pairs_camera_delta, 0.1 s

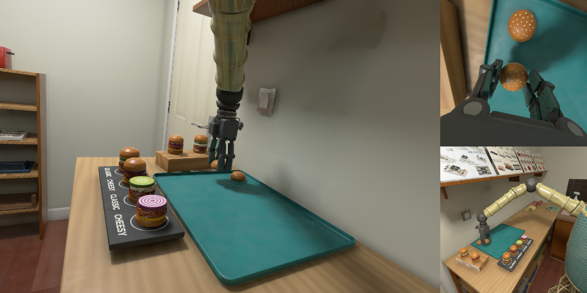R -1 53 784, -14 97 21, 48 25 -84, 52. Base. Camera 285, 14 -97 -21

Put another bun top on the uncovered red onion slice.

position x=-12 y=-24 z=-48 rotation rx=+0.0 ry=-0.1 rz=+0.1 grip=-3 | base forward=+0 left=+0 turn_left=+0.0
